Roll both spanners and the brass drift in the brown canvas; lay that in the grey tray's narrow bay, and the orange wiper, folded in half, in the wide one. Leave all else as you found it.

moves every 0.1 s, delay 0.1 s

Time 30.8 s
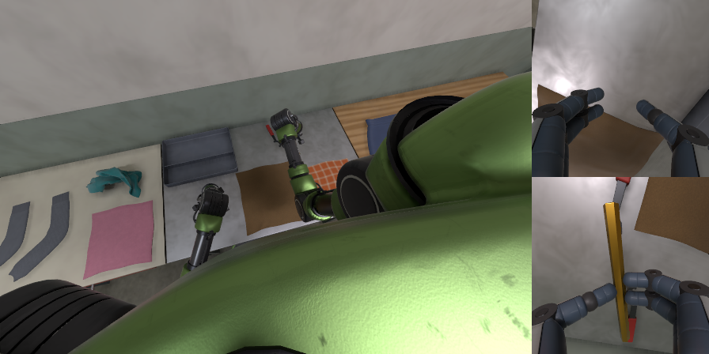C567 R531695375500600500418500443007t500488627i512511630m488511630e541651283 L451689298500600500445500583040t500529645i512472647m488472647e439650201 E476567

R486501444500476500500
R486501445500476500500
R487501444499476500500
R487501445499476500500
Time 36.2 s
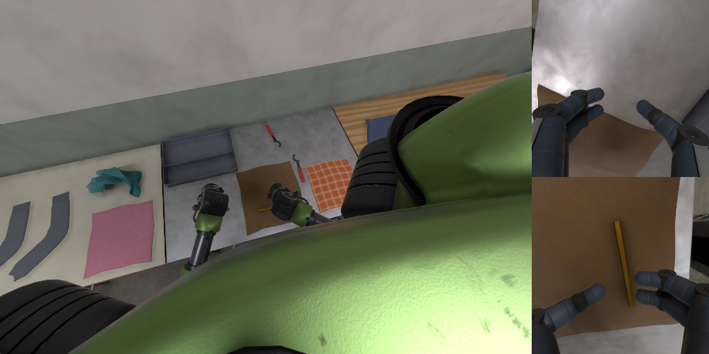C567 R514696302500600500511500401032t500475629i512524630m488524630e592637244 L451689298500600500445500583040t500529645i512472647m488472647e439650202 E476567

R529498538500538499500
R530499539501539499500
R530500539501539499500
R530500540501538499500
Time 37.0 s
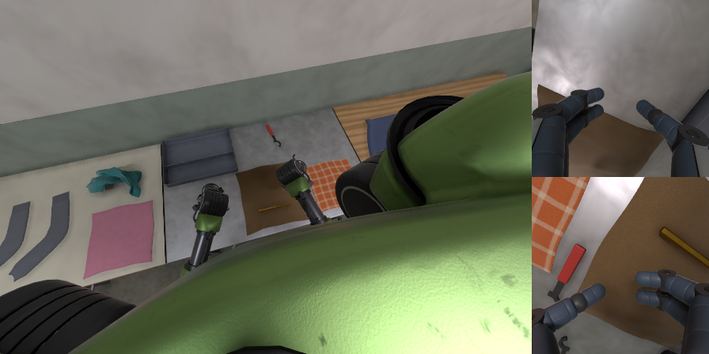C567 R534695328499600499429499430032t500475629i512524630m488524630e559648241 L451689298500600500445500583040t500529645i512472647m488472647e439650202 E476567

R530500539501539499500
R528500537500536499500
R525499533500532499500
R517499523500522499500
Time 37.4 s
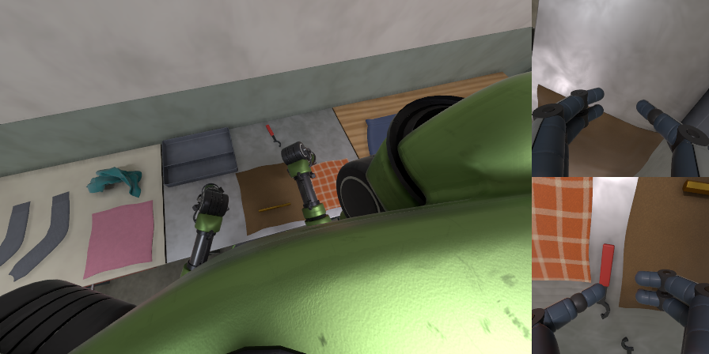C567 R543695339499600500408499462032t500475629i512524630m488524630e551651251 L451689298500600500445500583040t500529645i512472647m488472647e439650201 E476567

R510499512
hold
hold
hold
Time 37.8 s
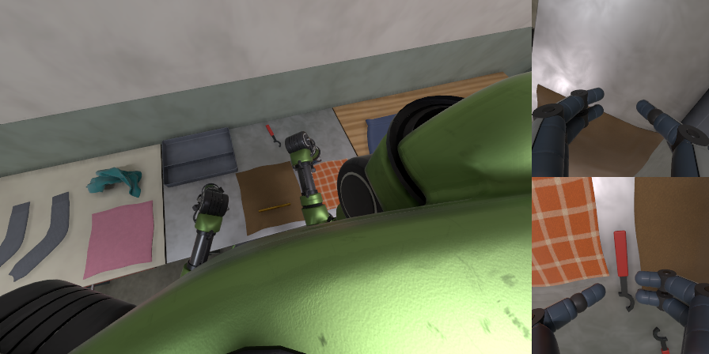C567 R547695345500600500402500480032t500475629i512524630m488524630e548652258 L451689298500600500445500583040t500529645i512472647m488472647e439650201 E476567

hold
R499509499
R498520499500501500500
R498531499
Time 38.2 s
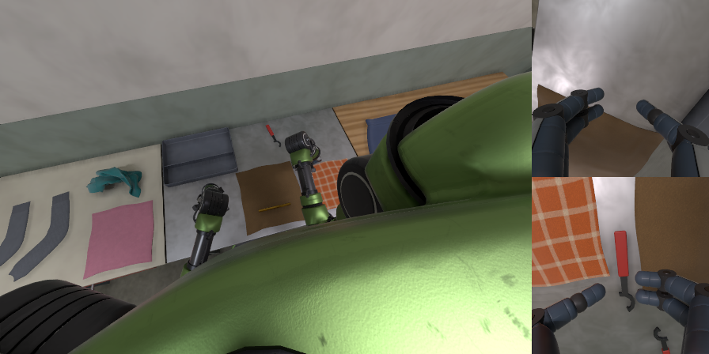C567 R547695345500600500402500480032t500475629i512524630m488524630e548652258 L451689298500600500445500583040t500529645i512472647m488472647e439650201 E476567

R498536499
R498535499
R499531499
R499526499
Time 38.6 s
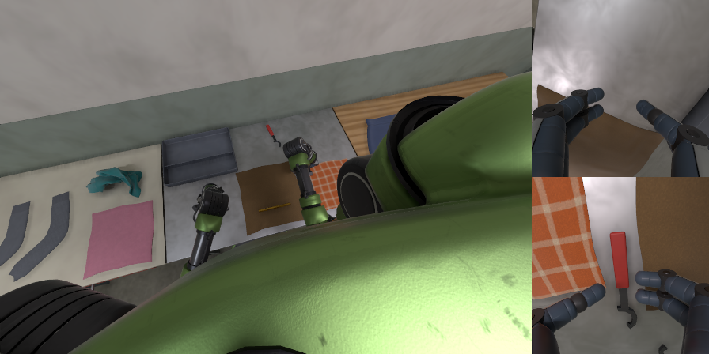C567 R547707345500600500402500481032t500475629i512524630m488524630e548652258 L451689298500600500445500583040t500529645i512472647m488472647e439650201 E476567

R500522499
R500514499
R500507499
hold
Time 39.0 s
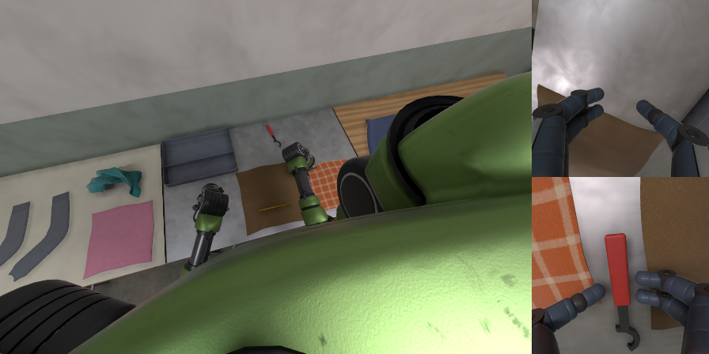C567 R547714345500600500402500481032t500475629i512524630m488524630e548652258 L451689298500600500445500583040t500529645i512472647m488472647e439650201 E476567

R500502499t500499501
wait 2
Rt500504501i500496500m500495500
hold
Ri500496500m500495500
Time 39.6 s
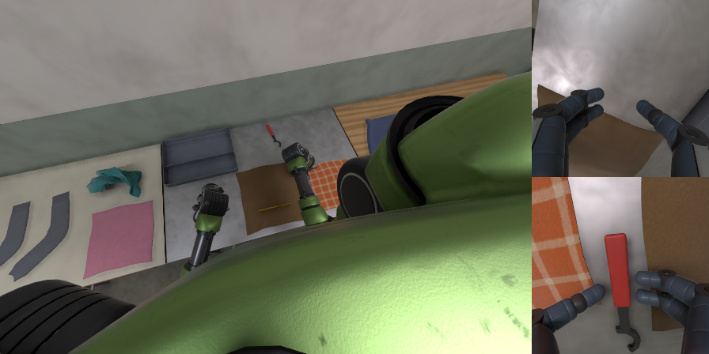C567 R547714345501600500402501481031t500476629i512524630m488523630e548652258 L451689298500600500445500583040t500529645i512472647m488472647e439650202 E476567

Rt500504501i500496500m500495500
Rt500504501i500496500m500495500
Ri500496500m500495500
Rt500504501i500496500m500495500
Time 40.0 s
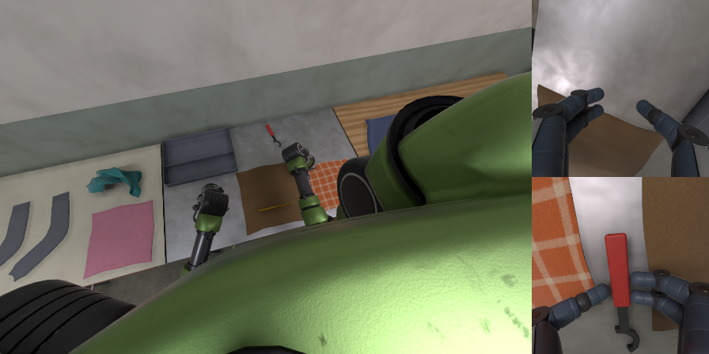C567 R547714345501600500402501481020t500481629i512518630m488517631e548652258 L451689298500600500445500583040t500529645i512472647m488472647e439650202 E476567

Rt500499501i500496501m500501500
Rt500501500i500499500m500499499
Rt500504498i500498499m500496498
Rt500507497i500496497m500493497
Rt500508496i500495497m500493497
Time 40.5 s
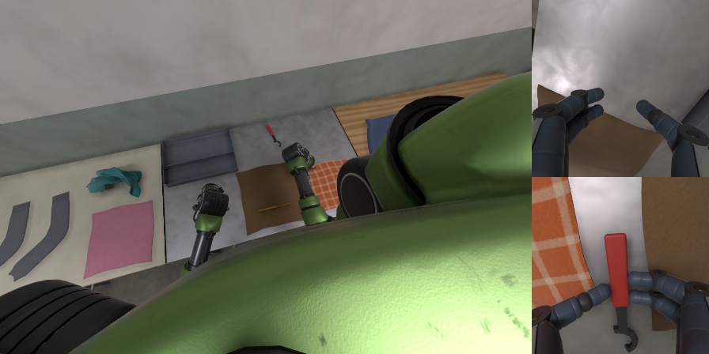C567 R547714345500600500402501481017t500482628i512516631m488515631e548652258 L451689298500600500445500583040t500529645i512472647m488472647e439650202 E476567

R500499499
R500495499i500495498
R500491499
R500487499
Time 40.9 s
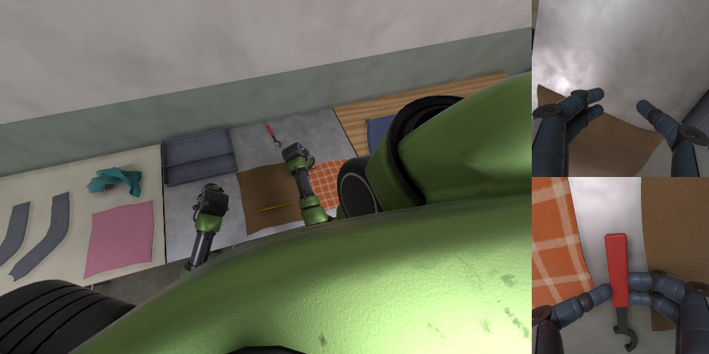C567 R547713345500600500402500481015t500483628i512516630m488515630e548652258 L451689298500600500445500583040t500529645i512472647m488472647e439650201 E476567

R500482499
R500475499
R500471499
R500472499
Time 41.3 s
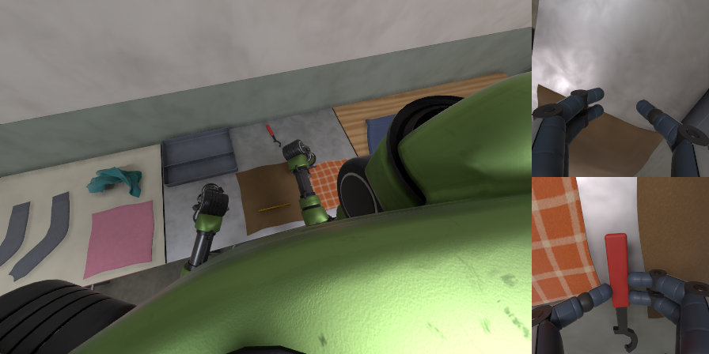C567 R546707345500600500402500481015t500483628i512516630m488515631e548652258 L451689298500600500445500583040t500529645i512472647m488472647e439650201 E476567

R500478499
hold
hold
hold
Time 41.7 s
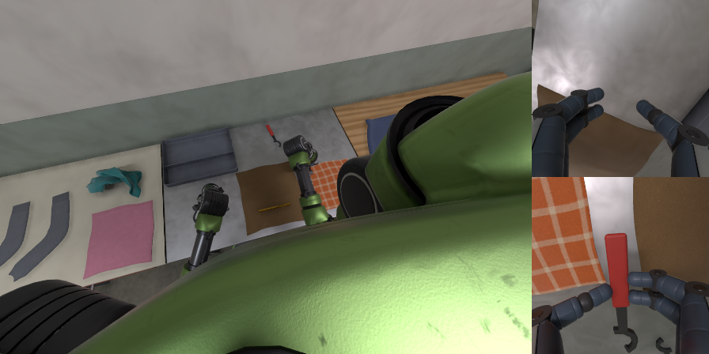C567 R546701345500600500402500481015t500483628i512516630m488515630e548652258 L451689298500600500445500583040t500529645i512472647m488472647e439650201 E476567

hold
R496493494500494500500
R492488489500487500500
R487484484500481500500
R485485481500478500500
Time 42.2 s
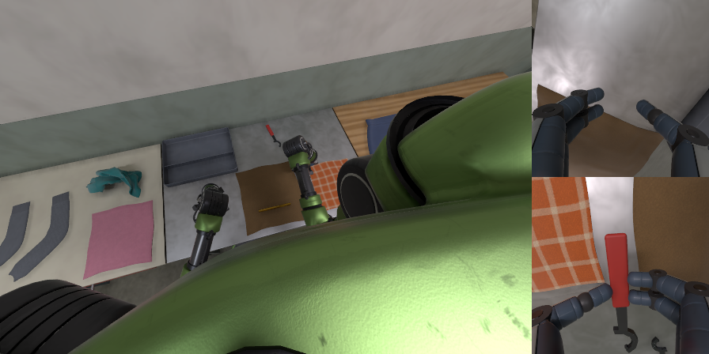C567 R545699344500600500403500476015t500483628i512516630m488515630e549652256 L451689298500600500445500583040t500529645i512472647m488472647e439650201 E476567

R484488481500477500500
R485492481500476500500
R485497481500476500500
R485499481500476501500
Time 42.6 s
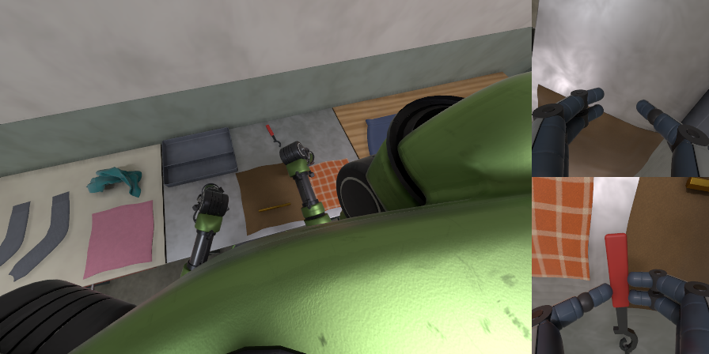C567 R540695338501600500412501452015t500483628i512516630m488515631e553650249 L451689298500600500445500583040t500529645i512472647m488472647e439650202 E476567

R484500481500476501500
R485501481500476501500t500506498i500494497
R484501481500476500500
R485502481500477500500
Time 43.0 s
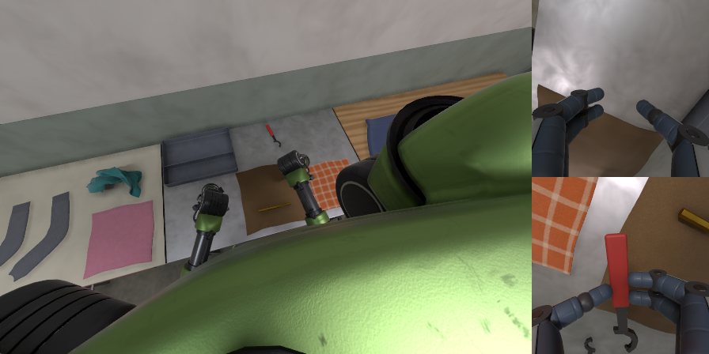C567 R535695332500600500429500430015t500483628i512516630m488515631e558648242 L451689298500600500445500583040t500529645i512472647m488472647e439650201 E476567

R484501481500477500500
R484501481500477501500
R484501481500476501500
R484501481500476501500
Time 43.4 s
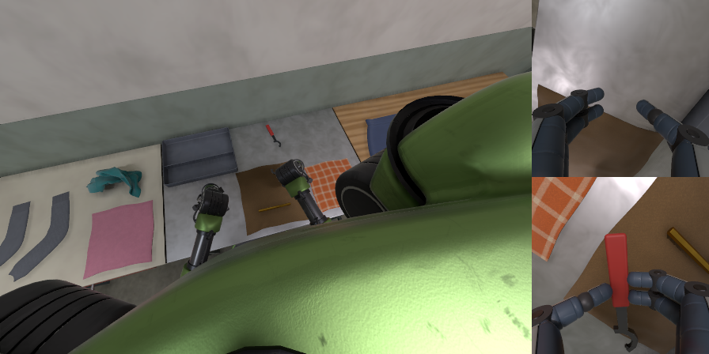C567 R530696326501600500450500414016t500483628i512516630m488515631e564645237 L451689298500600500445500583040t500529645i512472647m488472647e439650202 E476567

R485501481500476500500
R485501481500476500500
R484501481500476501500
R484501481500476501500
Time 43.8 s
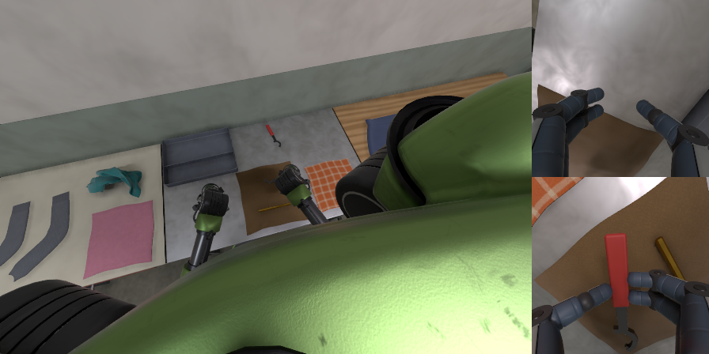C567 R525696320501600500475500403016t500483628i512516630m488515630e571642234 L451689298500600500445500583040t500529645i512472647m488472647e439650202 E476567

R484501481500476501500
R485502481500476500500
R486504483500476500500
R488508485500478500500
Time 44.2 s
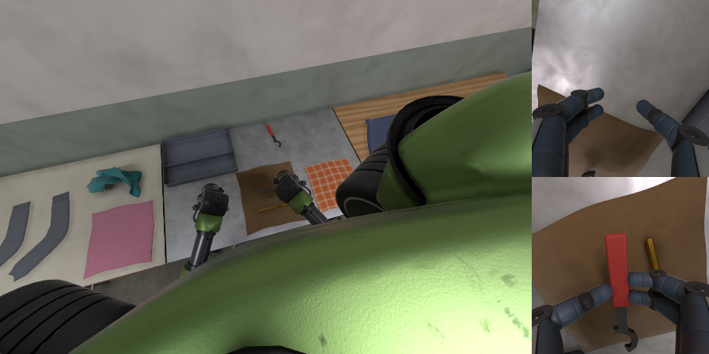C567 R519697314500600500502500400016t500483628i512516630m488515630e578640234 L451689298500600500445500583040t500529645i512472647m488472647e439650202 E476567

R490517488499483501500
R492527491
R495533494
R497533497500499500500
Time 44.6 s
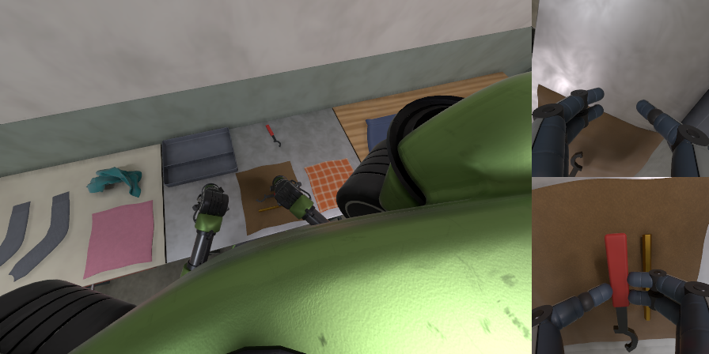C567 R516702310500600500523500403016t500483628i512516630m488515631e582638234 L451689298500600500445500583040t500529645i512472647m488472647e439650202 E476567

R499528498
R500522499
R500513499
R500506500
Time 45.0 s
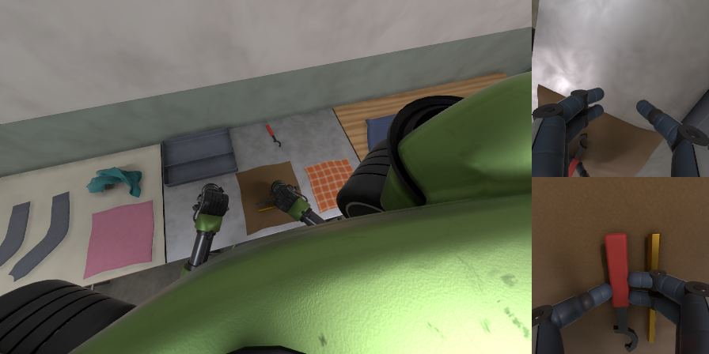C567 R515712309500600500524500403015t500483628i512515630m488515630e582639236 L451689298500600500445500583040t500529645i512472647m488472647e439650201 E476567

Rt500507496i500495498
hold
R501504500501500500500
hold
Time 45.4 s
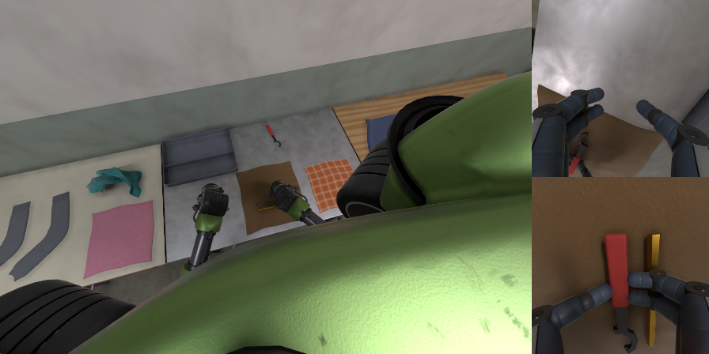C567 R515712310500600499524499403015t500483628i512515630m488514630e581639236 L451689298500600500445500583040t500529645i512472647m488472647e439650202 E476567

hold
R501504499
Rt500504498i500498499m500497499
Rt500500501i500499500m500501500
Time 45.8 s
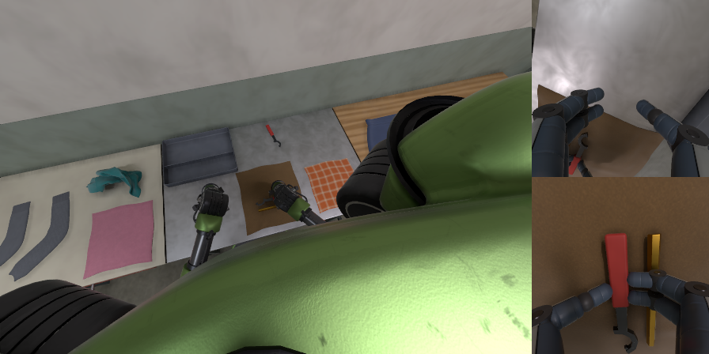C567 R515712310500600499525499403015t500483628i512515630m488514630e581639236 L451689298500600500445500583040t500529645i512472647m488472647e439650202 E476567

Rt500498500i500502500m500502500
Rt500497500i500503500m500503500
Rt500497499i500504500m500504500
Rt500494500i500507501m500508501
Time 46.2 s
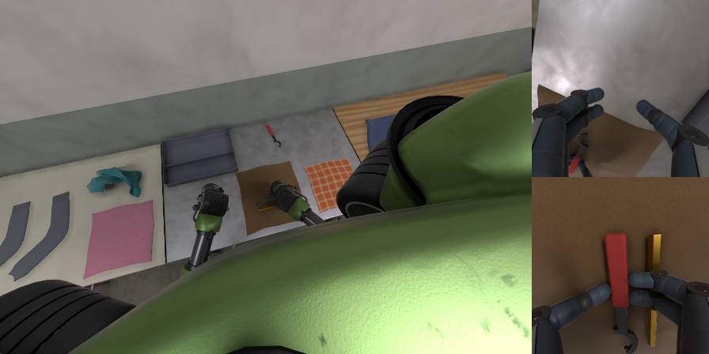C567 R515712309500600499524499403019t500480629i512517630m488516629e581639236 L451689298500600500445500583040t500529645i512472647m488472647e439650202 E476567

Rt500496500i500508501m500509501
Ri500507501m500508501
Ri500506501m500507501
Rt500499501i500504502m500505502
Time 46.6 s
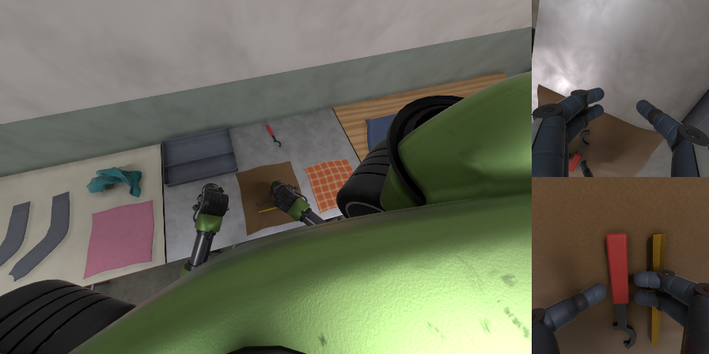C567 R515712309500600499524499403031t500476629i512524630m488523630e582639236 L451689298500600500445500583040t500529645i512472647m488472647e439650202 E476567

R501499499
R501491499
R501481499i500500501
R501469500i500498500m500499500
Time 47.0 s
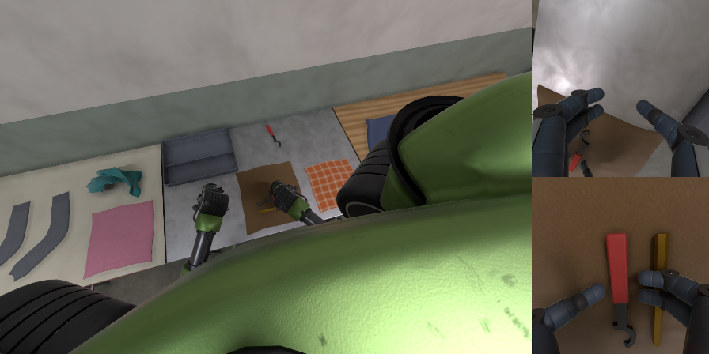C567 R515711309500600499524499403036t500475630i512527631m488527631e582639236 L451689298500600500445500583040t500529645i512472647m488472647e439650202 E476567

R500461506501502500500i500497500m500497500
R499457517500507500500i500497499m500497499
R497463532500513500500m500497499
R496476548500519500500
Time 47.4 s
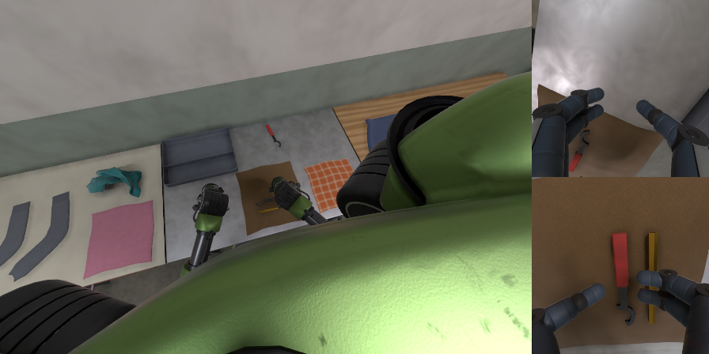C567 R515701311500600500522500402034t500475630i512525631m488526631e581639235 L451689298500600500445500583040t500529645i512472647m488472647e438650202 E476567

R495489559500524500500
R495496565500526499500
R495498567500527499500
R495499567500527499500
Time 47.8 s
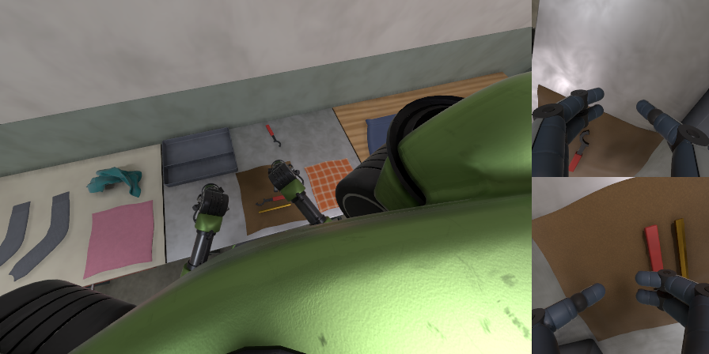C567 R514695331500600500494500400032t500475630i512524630m488524630e561649247 L451689298500600500445500583040t500529645i512472647m488472647e439650202 E476567

R496499567500527500500
R495499567501526500500
R496499567501526499500
R495499566501526499500
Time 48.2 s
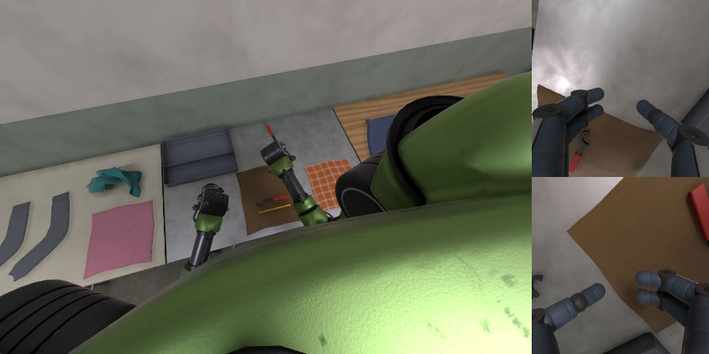C567 R512695353499600499465499407032t500475630i512524630m488524630e547653266 L451689298500600500445500583040t500529645i512472647m488472647e439650201 E476567

R495499566501527499500
R495499566501527500500
R496498566501527500500
R496498566501526500500
